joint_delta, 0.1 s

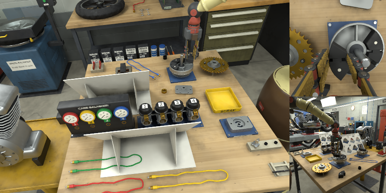R joints 22 19 26 79 1 55 -120, 622 -233 145, 1 1 -100, 99 13 1, 40. Torso joints 255. Base. Camera 806 825 810, 9 -72 -69, -100 -5 -8

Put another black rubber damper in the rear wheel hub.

R500503506502500487500491 B500500500
